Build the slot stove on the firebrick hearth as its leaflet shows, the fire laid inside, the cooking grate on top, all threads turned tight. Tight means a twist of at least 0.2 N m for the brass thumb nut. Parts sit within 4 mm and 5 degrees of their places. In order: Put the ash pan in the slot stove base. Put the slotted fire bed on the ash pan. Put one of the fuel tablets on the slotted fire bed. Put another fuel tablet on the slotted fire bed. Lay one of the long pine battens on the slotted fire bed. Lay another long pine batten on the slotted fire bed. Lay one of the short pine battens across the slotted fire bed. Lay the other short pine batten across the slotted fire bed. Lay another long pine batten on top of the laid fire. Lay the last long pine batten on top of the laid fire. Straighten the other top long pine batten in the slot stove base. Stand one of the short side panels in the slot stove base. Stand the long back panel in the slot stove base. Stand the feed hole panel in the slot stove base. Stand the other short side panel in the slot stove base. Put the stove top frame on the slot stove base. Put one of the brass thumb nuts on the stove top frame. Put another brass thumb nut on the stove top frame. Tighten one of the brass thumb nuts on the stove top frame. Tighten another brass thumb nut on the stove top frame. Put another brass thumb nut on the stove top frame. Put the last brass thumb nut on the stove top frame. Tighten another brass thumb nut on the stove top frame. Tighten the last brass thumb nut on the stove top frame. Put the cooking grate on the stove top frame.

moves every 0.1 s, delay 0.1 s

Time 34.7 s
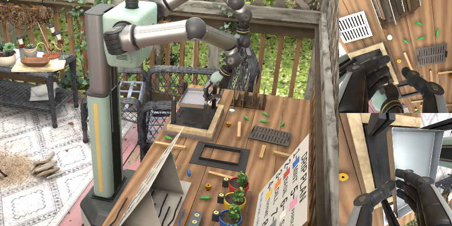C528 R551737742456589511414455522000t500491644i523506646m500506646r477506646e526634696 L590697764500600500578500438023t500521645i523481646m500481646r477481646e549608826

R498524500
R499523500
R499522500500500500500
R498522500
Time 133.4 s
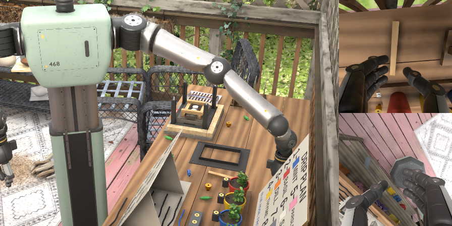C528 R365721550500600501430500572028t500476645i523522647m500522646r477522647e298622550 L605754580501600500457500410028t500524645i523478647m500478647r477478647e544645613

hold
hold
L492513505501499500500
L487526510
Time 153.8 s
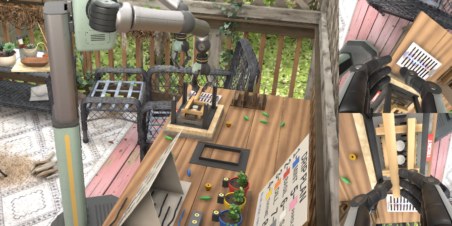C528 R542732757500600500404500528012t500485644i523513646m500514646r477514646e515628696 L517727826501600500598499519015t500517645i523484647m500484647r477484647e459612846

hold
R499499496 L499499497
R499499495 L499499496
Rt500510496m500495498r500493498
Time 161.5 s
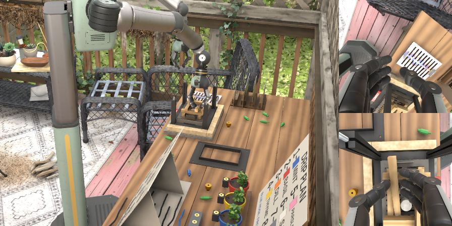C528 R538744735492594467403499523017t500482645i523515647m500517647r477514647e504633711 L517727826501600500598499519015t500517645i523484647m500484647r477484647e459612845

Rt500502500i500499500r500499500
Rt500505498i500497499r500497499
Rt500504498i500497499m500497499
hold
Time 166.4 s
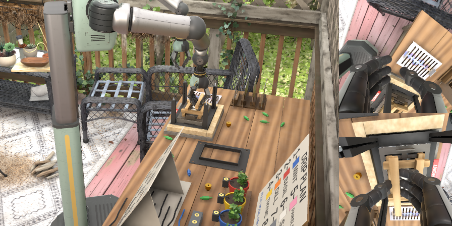C528 R539739737502600508404500527012t500485645i523514646m500515646r477514646e524626671 L517727826501600500598499519015t500517645i523484647m500484647r477484647e459612846

R499498504
R499499499
hold
hold
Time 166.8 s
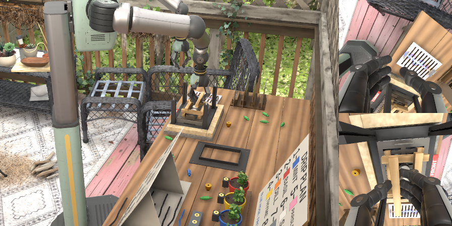C528 R539738740502600508404499527012t500485645i523514646m500515646r477514646e523626673 L517727826501600500598499519015t500517645i523484647m500484647r477484647e459612846

hold
hold
R500500500
hold
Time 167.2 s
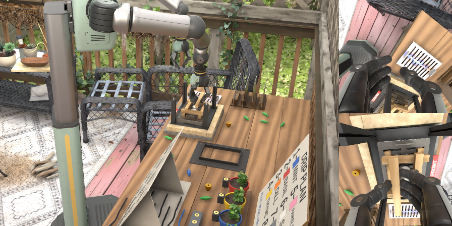C528 R539738740502600508404499527012t500485645i523514646m500515646r477514646e523626673 L517727826501600500598499519015t500517645i523484647m500484647r477484647e459612846

hold
hold
R498508498
R497517498
R497517498
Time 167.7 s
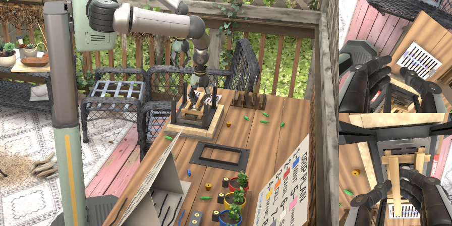C528 R539741739502600508404499527012t500485645i523514646m500515646r477514646e523628674 L517727826501600500598499519015t500517645i523484647m500484647r477484647e459612846

R498512499t500505498i500497499m500497499r500496499
R499506499t500502500i500499500m500499500r500499500
Rt500499500i500501500m500501500r500501500
hold
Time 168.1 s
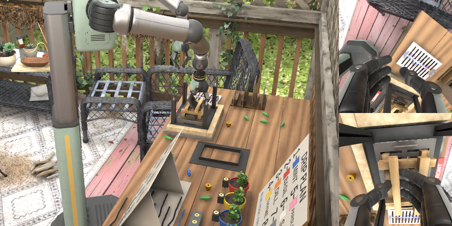C528 R539746740502600508404499527013t500484645i523514646m500515646r477515647e522631675 L517727826501600500598499519015t500517645i523484647m500484647r477484647e459612846

Rm500501500r500501500
Rt500499500i500502501m500502500r500501500
Rt500497500i500505501m500503500r500503500
Rt500496500i500506501m500504500r500504500
Ri500507501m500502500
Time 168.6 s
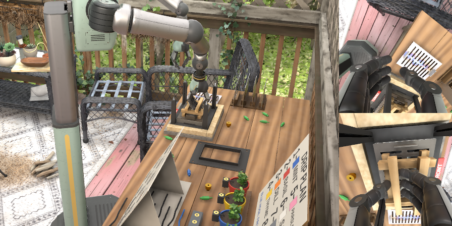C528 R539746739502600508404499527019t500481645i523516646m500518646r477518647e522631675 L517727826501600500598499519015t500517645i523484647m500484647r477484647e459612846

Ri500507501
Ri500507501
R499501499
R498497500i500505501
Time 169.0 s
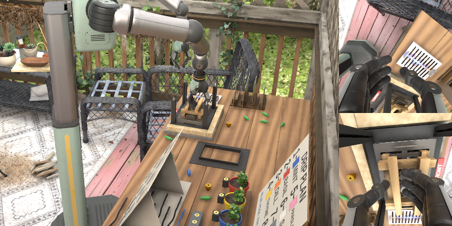C528 R539746739502600508404499527022t500479645i523520646m500519647r477520647e522631675 L517727826501600500598499519015t500517645i523484647m500484647r477484647e459612846

R495486501500500500500i500505501
R489479505498500500500t500499500i500502501m500502500r500501500
R478485511496501501500i500498500
R472496515495501502500t500498500
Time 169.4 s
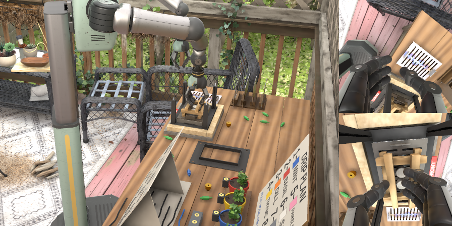C528 R534740742501600505404499527024t500479645i523523647m500520647r477520647e522628677 L517727826501600500598499519015t500517645i523484647m500484647r477484647e459612846

R478507512495501501500
R487512507t500503500i500497500m500497500r500496500
R494513502t500505500i500495500m500495500r500494500
R498511498i500495500
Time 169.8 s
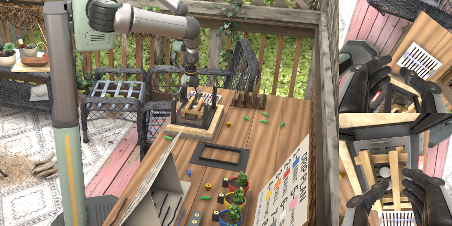C528 R527745746500600501404500528022t500480645i523520647m500519647r477518647e519632684 L517727826501600500598499519015t500517645i523484647m500484647r477484647e459612845

R500505497500500500500t500505500i500495500m500495500r500495500
Rt500502499i500499499m500499499r500498499
Rt500509497i500496499m500496499r500495498
Rt500515494i500493497m500493497r500492497
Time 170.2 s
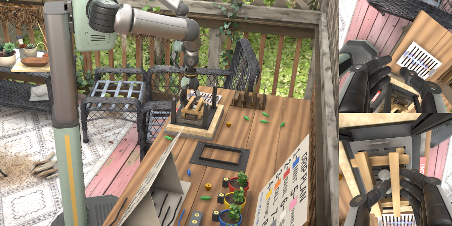C528 R528746746500600500404499528015t500483645i523516646m500515646r477514647e519633685 L517727826501600500598499519015t500517645i523484647m500484647r477484647e459612845

Rt500517493i500491497m500491497r500491497
Rt500515494
Rt500513494
Rt500512495m500492498
Rt500511495i500493498m500493498r500493497
R499498499r500493498e499497504
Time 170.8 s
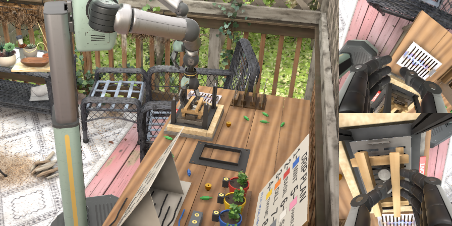C528 R528746746500600500404500528011t500486644i523515646m500514646r477513646e519633685 L517727826501600500598499519015t500517645i523484647m500484647r477484647e459612845

R499497498500499500500t500510496i500494498m500494498
R500497496500496500500
R500499493500495500500t500509496r500494498
R500501495
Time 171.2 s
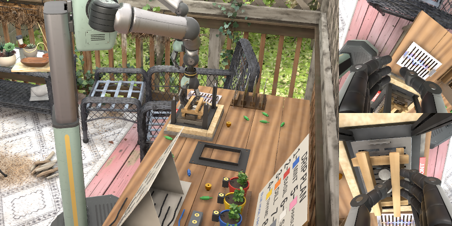C528 R528746745500600500403500525012t500485644i523515646m500514646r477513647e519631684 L517727826501600500598499519015t500517645i523484647m500484647r477484647e459612845

Rt500509497
Ri500495498m500495498
R499500499
hold
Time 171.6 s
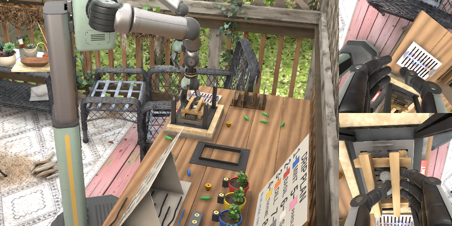C528 R528746744500600500403500524012t500485645i523515646m500514646r477513647e519631684 L517727826501600500598499519015t500517645i523484647m500484647r477484647e459612845

Rt500509496r500495498
Rt500505498i500497499m500497499r500497499 L499496499500496500500
Rt500501500i500499500m500499500r500499500 L501491501500487500500
R499500499t500499500i500501500m500501500r500501500 L502486504500478500500
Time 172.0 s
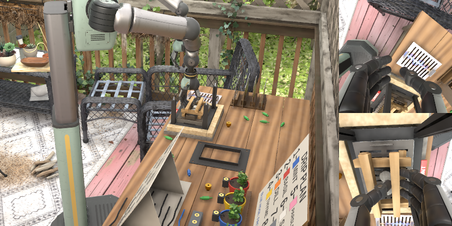C528 R528746744500600500403500524012t500485645i523515646m500514646r477513647e519631684 L517726826501600500597499523015t500517645i523484647m500484647r477484647e458612846

L503482506500470500500
Rt500499500i500501500m500501500r500501500 L504480506500466501500
Ri500502500m500502500r500502500 L504479506500466501500
R499494498t500498500i500502500e500501502 L504478506500466500500e500494500
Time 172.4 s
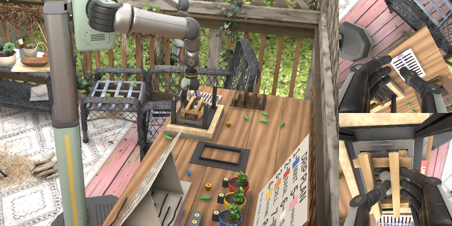C528 R528746745500600500403500524015t500483645i523516646m500515646r477515647e519631684 L519720829501600500581499559015t500517645i523484647m500484647r477484647e457611847

R501479497500501500500e505488495 L504478506500464500500e501493501
R508468493501505500500r500502500e509480491 L503479506499465501500
R521467484500513500500i500499500 L503479506499465501500
R532471477500519500500t500497500i500501500m500502500r500503500 L504478506500465500500
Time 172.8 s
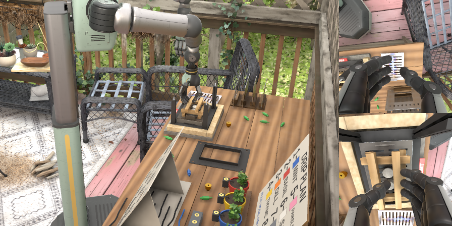C528 R531737743500600501404500529018t500481645i523518646m500517646r477517647e522624679 L521710833500600499534500594015t500517645i523484647m500484647r477484647e455608848

R538474473500522501500t500494500i500505500m500506500r500506500 L504479506501465500500e503489498
R540475472500523501500t500491500i500509500m500509500r500509500 L504479506500465501500e504487497
R539477473500523500500t500489500i500511500m500511500r500511500 L504479506500465501500e505486496
R539476472500523500500t500488500i500512500m500512500r500512500 L503479507500464501500e504485496
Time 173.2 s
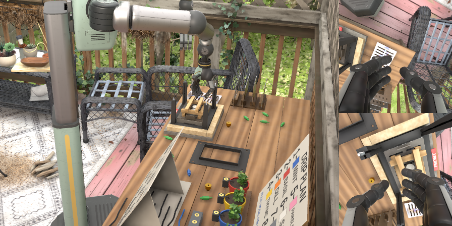C528 R548726732499600501419499559030t500475645i523523646m500523646r477523647e525620669 L523701836500600500482500598015t500517645i523484647m500484647r477484647e455603847

R539475473500523500500t500487500i500512500m500512500r500512500 L504477506500465500500e505483495
R536478473499522500500t500487500i500512500m500512500r500512500 L503479506500465500500e504489496
R534478476500520500500t500487500i500512500m500512500r500512500 L504478506500464500500e505488495
R527483481500516500500t500487500i500512500m500512500r500512500 L504479506500465501500e506488494
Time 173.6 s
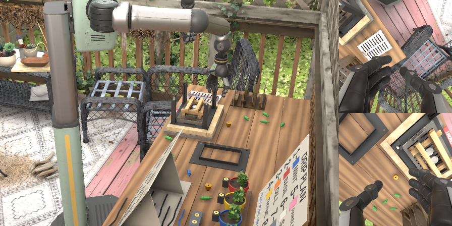C528 R563717722499600500440499580054t500464645i523535646m500535646r477535647e526616665 L525693839500600500439500579015t500517645i523484647m500484647r477484647e455598846

R521488485499512500500t500487500i500512500m500513500r500512500 L504478506500465501500e506489494
R512492490500508500500t500487500i500512500m500512500r500512500 L503479506500467500500e506488494
R504495495t500487500i500512500m500512500r500512500 L502481505500470500500e506490494
Rt500487500i500512500m500512500r500512500 L502485504500475500500e508491493
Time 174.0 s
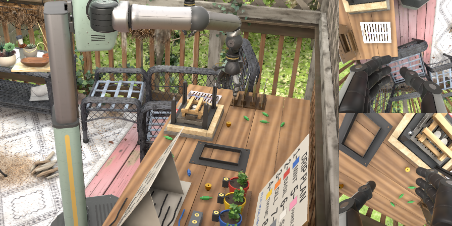C528 R573712716499600501457499590083t500450645i523549647m500550647r477549647e526614665 L528684842500600500408500538015t500517645i523484647m500484647r477484647e456593845

Rt500486500i500512500m500512500r500512500 L501489502500482500500e508491493
Rt500488500i500512500m500512500r500512500 L501492501501488500500
Rt500487499i500512500m500510500r500512499 L499496499
Rt500494500i500509500m500509500r500509499 L499498499500499500500
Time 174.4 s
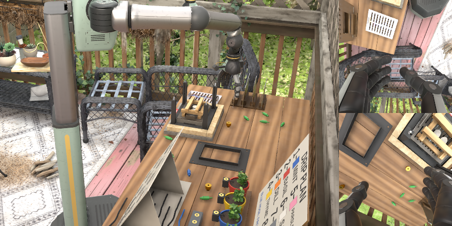C528 R573712715499600501457499590112t500435646i523564647m500564647r477564647e526614664 L529680844500600500400500510015t500517645i523484647m500484647r477484647e457589843

Rt500494500m500505500
Rt500497500
hold
B500504494
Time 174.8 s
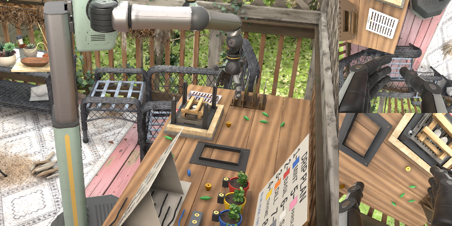C528 R573712716499600501457499590126t500427645i523573647m500573647r477573646e526614664 L529679844500600500400500509015t500517645i523484647m500484647r477484647e457589843

B501511484
B502519472
B503526461
B504533451
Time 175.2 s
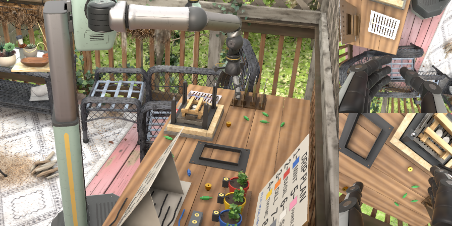C528 R572712710499600501463499593126t500426645i523573647m500573647r477573646e521614663 L536679841500600500401500515015t500517645i523484647m500484647r477484647e466589847

B505539442
B506544435
B506547429
B507550424
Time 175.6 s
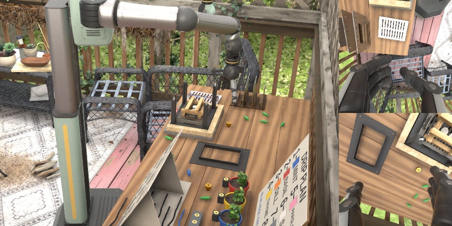C528 R569712699499600501480499598126t500426645i523573647m500573647r477573646e509614661 L556679835500600500405500533015t500517645i523484647m500484647r477484647e491589852

B508551423
B508552420
R499500499 B507551422
B507548427
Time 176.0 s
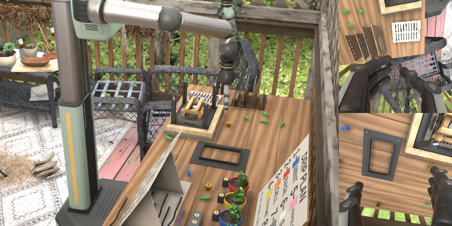C528 R561712685499600501504499600126t500426645i523573647m500573647r477573646e494614661 L581679819500600500416500554015t500517645i523484647m500484647r477484647e521589851

B507546431
B506541437
B504536445
B503529456
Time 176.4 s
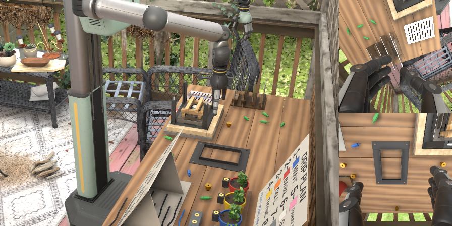C528 R553712675499600501522499598126t500426645i523573647m500573647r477573646e484614663 L597679803500600500427500568015t500517645i523484647m500484647r477484647e540589847

B502523466
B502515477
B501508488
hold
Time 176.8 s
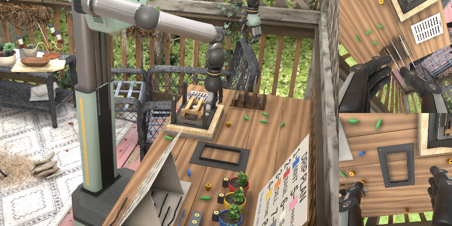C528 R547712670500600501533499595126t500426645i523573647m500573647r477573646e477614666 L605679793500600500435500576015t500517645i523484647m500484647r477484647e553589842

hold
hold
hold
hold
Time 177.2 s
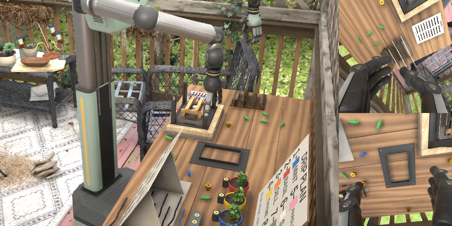C528 R547712669500600501533499595126t500426645i523573647m500573647r477573646e478614666 L605679792500600500435500576015t500517645i523484647m500484647r477484647e553589842

hold
hold
hold
hold
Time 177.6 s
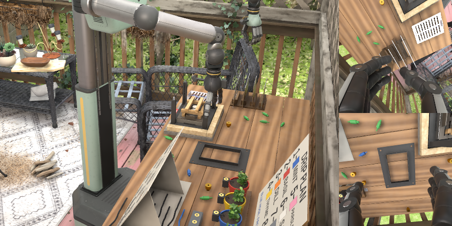C528 R547712670500600501533499595126t500426645i523573647m500573647r477573646e478614666 L605680793500600500435500576015t500517645i523484647m500484647r477484647e553589842

L498499500
R498503500e503506504 L498503500e501505495
R498509501e503512504 L498509500e501511495
R498516501e503518504 L498515500e502517495
